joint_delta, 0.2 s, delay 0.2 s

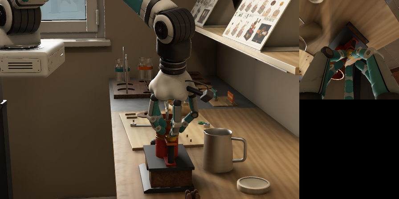R joints 47 56 63 10 73 135, 522 -438 165, -2 27 -96, -99 10 5, 29, tips 0 -22 147, 21 -7 147, 13 19 147, -14 18 147, -21 -7 146. Torso joints 761. Base. Camera 471 -1560 488, 0 97 -22, 100 0 -1

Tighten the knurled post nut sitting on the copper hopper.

R499511492499499495499t500500500i500500500m500500500r500500500l501500500 B500500500
